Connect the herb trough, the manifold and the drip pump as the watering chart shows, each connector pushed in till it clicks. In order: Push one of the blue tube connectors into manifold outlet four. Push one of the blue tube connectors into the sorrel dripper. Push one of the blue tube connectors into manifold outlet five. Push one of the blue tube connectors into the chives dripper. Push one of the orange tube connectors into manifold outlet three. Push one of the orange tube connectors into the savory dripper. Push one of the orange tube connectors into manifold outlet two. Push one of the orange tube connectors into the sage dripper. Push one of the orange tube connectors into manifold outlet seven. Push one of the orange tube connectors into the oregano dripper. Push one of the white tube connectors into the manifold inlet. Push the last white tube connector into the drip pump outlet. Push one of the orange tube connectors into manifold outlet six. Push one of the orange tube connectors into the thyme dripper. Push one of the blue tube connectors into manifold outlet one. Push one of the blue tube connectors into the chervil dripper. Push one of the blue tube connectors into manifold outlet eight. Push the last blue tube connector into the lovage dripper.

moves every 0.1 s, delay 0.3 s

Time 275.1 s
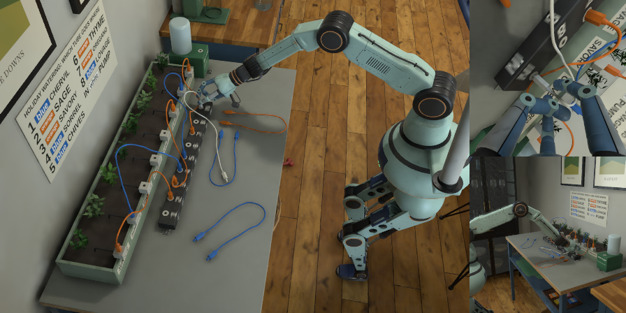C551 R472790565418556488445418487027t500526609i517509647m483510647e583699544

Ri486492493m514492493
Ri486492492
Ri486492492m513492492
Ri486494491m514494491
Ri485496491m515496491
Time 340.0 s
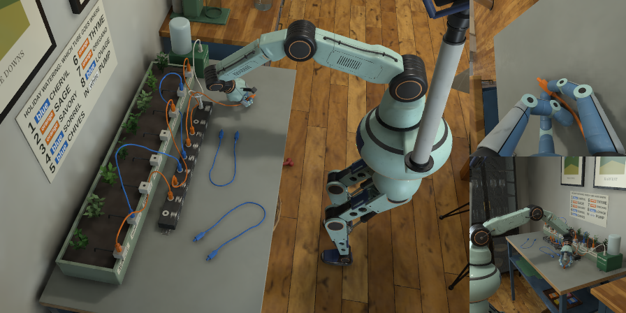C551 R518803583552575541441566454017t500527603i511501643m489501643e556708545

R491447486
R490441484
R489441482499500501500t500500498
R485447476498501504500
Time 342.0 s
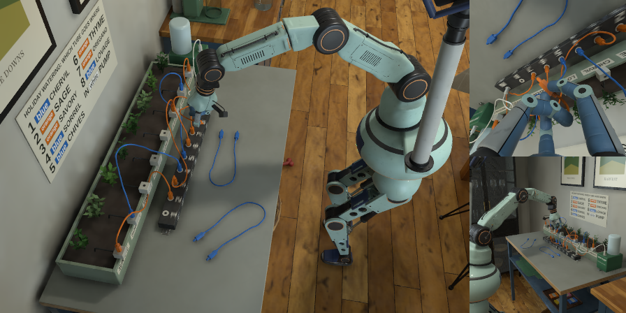C551 R471759506475596509407479469017t500527602i511502643m489501643e569680518

R469503447492506523500
R470504449493506522500
R471506451493505520500
R469511453493505519500
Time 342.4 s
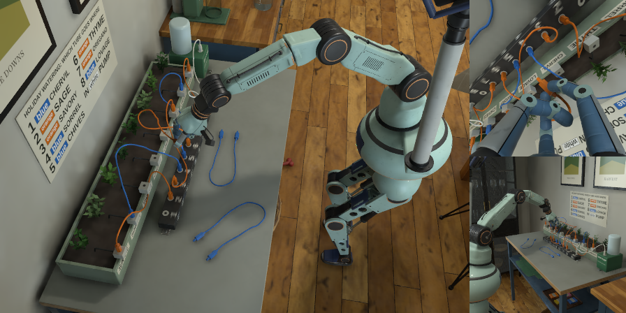C551 R456759482446584502417447482017t500527602i511502643m489501643e569684508

R468516459494504518500
R474520474497502512500
R483518491
R491511500
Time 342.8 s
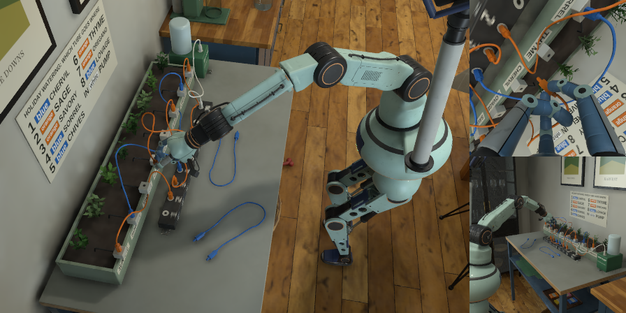C551 R443761461424565501435424495017t500527602i511502643m489501643e566697497

hold
hold
hold
R500501500
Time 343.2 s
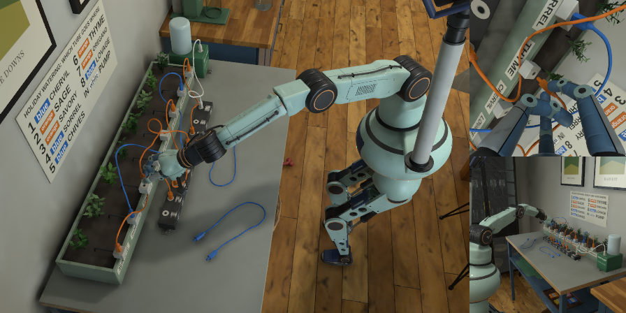C551 R435767454418558501442418498017t500527602i511502643m489501643e562714492

hold
hold
hold
hold
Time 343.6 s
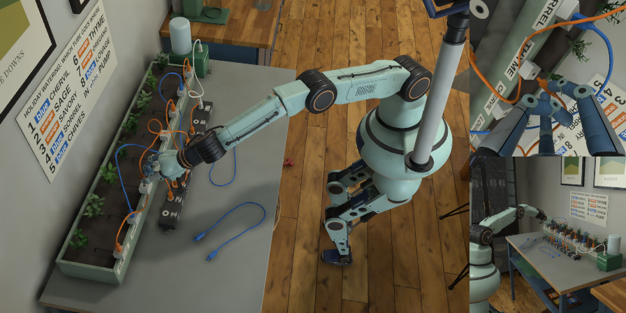C551 R435768454418557500443418498016t500527602i511502643m489501643e562714492

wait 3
R499502500500500501500
R498504500501500502500
R498505500502500502500
R499504500
R500504501501500501500
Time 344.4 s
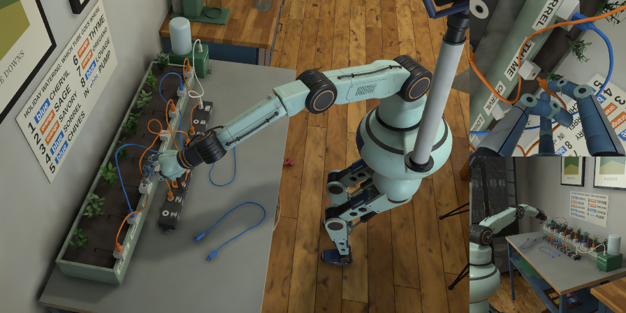C551 R434768454418557500443418498017t500527602i511502643m489501643e562714492

R500504501
R500504500
R500504500
R500505500
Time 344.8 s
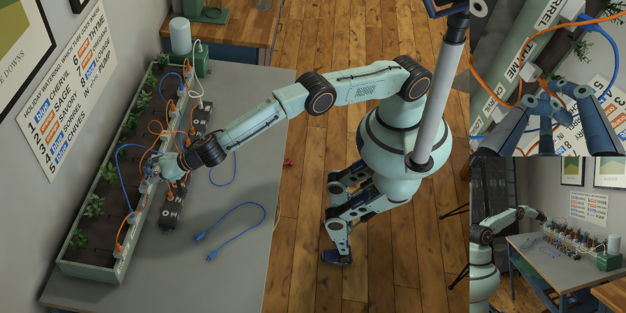C551 R434770455416555501445416496017t500527602i511502643m489501643e562716492

R500505500
R501506500
R501506500
R500507500
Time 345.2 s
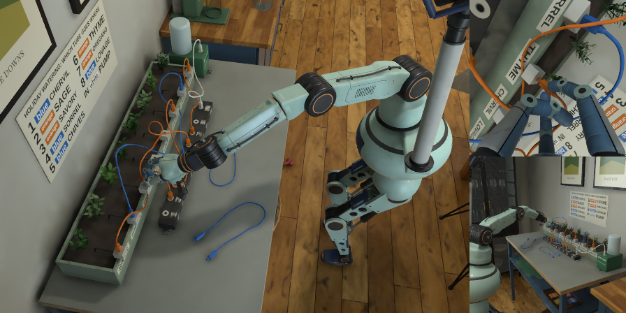C551 R434771455416555501445416496017t500527602i511502643m489501643e562717491

R499508500
R499508500
hold
R500500499
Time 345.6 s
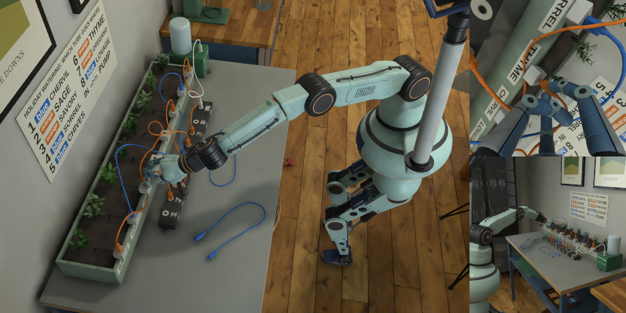C551 R434772455416554501446416496017t500527602i511503644m489503644e562717491

hold
hold
hold
hold
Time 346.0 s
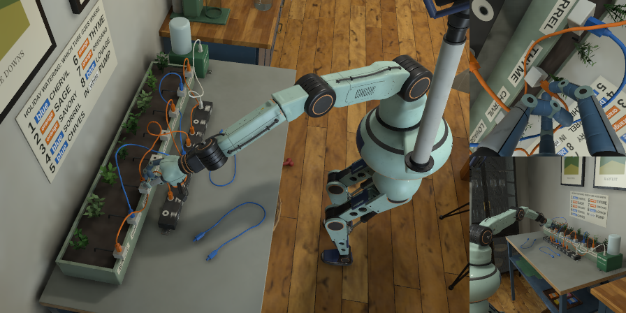C551 R434773455416554502446416496017t500527602i511504644m489503644e562717491

R500501500
R501501500t500499504i506503499m494503499
Rt500498502
Ri506503499m494503499
